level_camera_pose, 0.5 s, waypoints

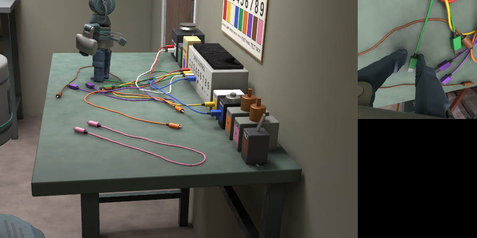R -247 508 1657, -3 99 -11, -28 -12 -95, 25. Base. Camera 520, 1 36 93, 100 -4 0
R438627664497599489472488405025 B500500500

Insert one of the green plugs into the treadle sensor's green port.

R438627664496599489472488405000
